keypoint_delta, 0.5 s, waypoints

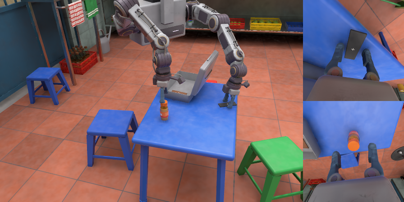R 26 585 949, 0 100 0, -22 0 -98, 68. L 353 702 1045, -17 98 -2, 13 0 -99, 45. Base. Camera 1178, -3 54 84, 100 5 0

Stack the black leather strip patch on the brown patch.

R500500500500500500500500500 L500500500497501519503501481 B500500500
